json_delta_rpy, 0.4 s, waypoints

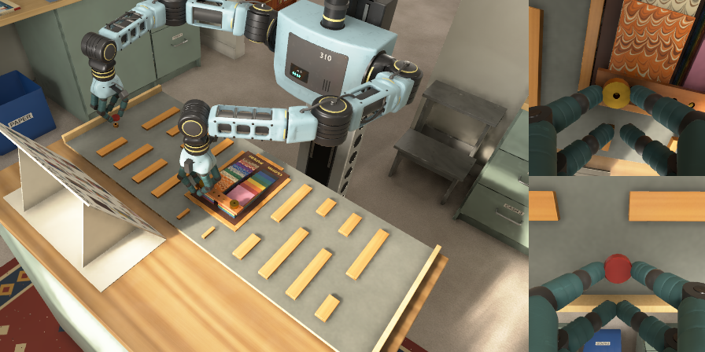R 514 -446 78, 0 -8 -100, 100 1 0, 18, tips 18 -16 131, 19 18 131, -19 6 127, -19 -7 127. L 544 -43 64, 0 0 -100, -23 97 0, 19, tips 19 17 131, 19 -18 131, -19 -10 129, -19 11 128. Base. Camera 1045 509 862, -58 -40 -71, -62 78 6

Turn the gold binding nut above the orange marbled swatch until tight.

{"right": {"position": {"x": -0.3, "y": -0.4, "z": -0.3}, "rotation": {"roll": 0.0, "pitch": 0.1, "yaw": 0.0}, "grip": 0.03, "thumb": {"thumb_x": 0.0, "thumb_y": 10.8, "thumb_z": -4.3}, "index": {"index_x": 0.0, "index_y": -16.7, "index_z": -6.1}, "middle": {"middle_x": 0.0, "middle_y": -3.7, "middle_z": -1.9}, "ring": {"ring_x": 0.0, "ring_y": 4.0, "ring_z": -2.1}}, "left": {"position": {"x": -3.8, "y": -17.7, "z": 0.3}, "rotation": {"roll": 0.0, "pitch": -0.2, "yaw": -55.9}, "grip": 0.02, "thumb": {"thumb_x": 0.0, "thumb_y": -11.3, "thumb_z": -4.1}, "index": {"index_x": 0.0, "index_y": 18.4, "index_z": -7.1}, "middle": {"middle_x": 0.0, "middle_y": 9.3, "middle_z": -3.9}, "ring": {"ring_x": 0.0, "ring_y": -9.3, "ring_z": -3.9}}, "base": {"forward": 0.0, "left": -0.5, "turn_left": 0.0}}
